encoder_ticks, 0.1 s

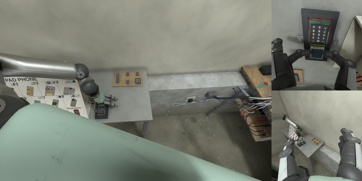R joints -21 60 61 129 -60 46 167, 400 -291 553, 42 90 -15, 91 -42 2, 126, tips 0 -75 145, 23 74 147, 0 74 147, -23 74 147. L joints 62 69 -103 117 -55 -28 63, 348 333 28, 5 0 -100, -38 93 -2, 30, tips 0 25 129, 23 -94 136, 0 -22 130, -23 -93 137. Torso joints 843. Base. Head 19 60. Camera 116 21 753, 47 16 -87, 32 -95 0
1804,2726,2746,3515,1369,2570,3948,126,0,-75,145,23,74,147,0,74,147,-23,74,147,2751,2831,877,3381,1421,1731,2764,30,0,25,129,23,-94,136,0,-22,130,-23,-93,137,843,0,0,2048,2263,2730

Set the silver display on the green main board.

1804,2726,2746,3515,1369,2570,3948,126,0,-75,145,23,74,147,0,74,147,-23,74,147,2746,2829,876,3378,1429,1725,2763,26,0,24,128,23,-94,136,0,-20,131,-23,-94,136,843,0,0,2048,2262,2729
